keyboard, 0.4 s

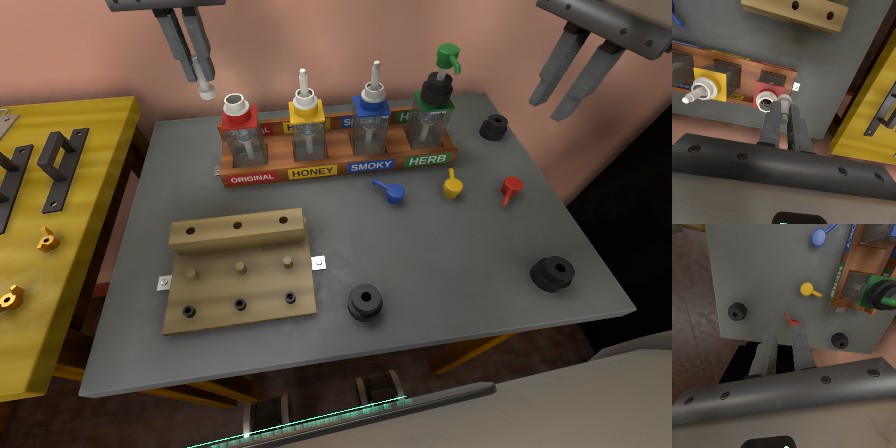R 232 198 292, 0 100 0, -49 0 87, 19. L -169 208 371, 0 100 -1, -99 0 -14, 10. Base. Head -11 56. Camera 1210, 0 83 56, 100 0 0

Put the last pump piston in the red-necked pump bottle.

L> d17 f13 w24 x3
